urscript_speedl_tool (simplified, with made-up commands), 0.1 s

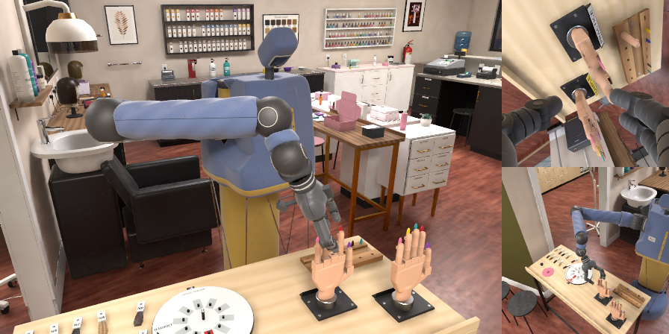R 194 501 808, 45 87 22, 9 -29 95, 63, tips 0 -39 176, 15 38 178, -15 54 178. Base. Camera 767, -1 36 93, 100 2 0

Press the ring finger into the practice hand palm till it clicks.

speedl(in_tool([0.000, 0.000, 0.000, 0.00, 0.00, 0.00]), a=5)
rq_move(153)
set_thumb([0.000, 0.000, 0.000])
set_index([0.000, 0.000, 0.000])
set_middle([0.000, -0.023, 0.000])
set_base([0.000, 0.000, 0.00])
